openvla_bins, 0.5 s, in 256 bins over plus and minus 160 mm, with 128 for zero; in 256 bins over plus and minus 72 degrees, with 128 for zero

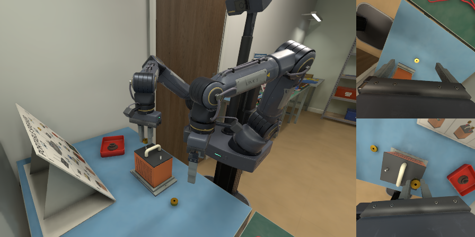R -126 84 651, -5 91 40, -94 -18 29, 25. L 56 140 497, -6 92 40, -33 36 -87, 110. Base. Camera 499, 6 -92 -40

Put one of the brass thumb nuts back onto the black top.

128 134 131 128 128 128 44 128 128 128 128 128 128 255 128 128 128
